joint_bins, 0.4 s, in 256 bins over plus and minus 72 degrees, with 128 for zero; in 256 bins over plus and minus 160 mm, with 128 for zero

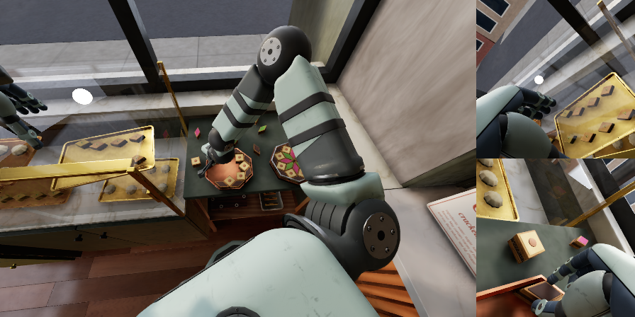R joints 120 11 31 120 32 34 -1, 480 -117 23, 3 -2 -100, 100 9 3, 13, tips 13 21 105, 13 57 106, 5 37 57, -8 34 52. L joints 163 30 54 105 66 -26 -20, 471 167 393, 0 0 -100, -100 0 0, 81, tips 13 10 103, 18 -89 104, 3 -89 105, -11 -90 102. Torso joints 836. Base. Head -30 58. Camera 114 -34 615, 46 -26 -85, -50 -87 0

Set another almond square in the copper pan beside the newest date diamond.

128 128 128 128 128 128 128 62 128 125 127 128 131 127 128 128 131 128 128 130 128 128 128 128 128 128 128 255 128 128 128 128 128 128 128 128 128 128 128 128 128 128 128 128 128 128
